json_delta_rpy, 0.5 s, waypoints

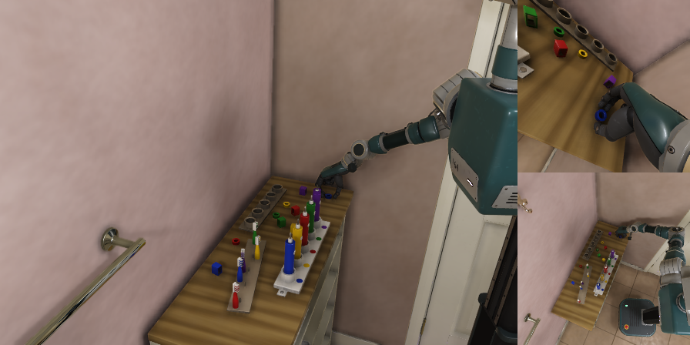R 261 -634 875, 0 0 -100, 94 -34 0, 30, tips 15 24 124, 24 70 125, 6 69 125, -10 40 66, -21 39 60. Base. Camera 489 792 1703, 2 -89 -46, -100 -3 1

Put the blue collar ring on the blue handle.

{"arm": {"position": {"x": 0.3, "y": -0.1, "z": 0.0}, "rotation": {"roll": -0.1, "pitch": -0.1, "yaw": 0.0}, "grip": 0.21, "thumb": {"thumb_x": 0.0, "thumb_y": 6.0, "thumb_z": 0.8}, "index": {"index_x": 0.0, "index_y": -5.1, "index_z": 0.0}, "middle": {"middle_x": 0.0, "middle_y": -4.0, "middle_z": 0.0}, "ring": {"ring_x": 0.0, "ring_y": -0.1, "ring_z": 0.0}, "little": {"little_x": 0.5, "little_y": 0.1, "little_z": -0.9}}, "base": {"forward": 0.0, "left": -0.1, "turn_left": 0.0}}
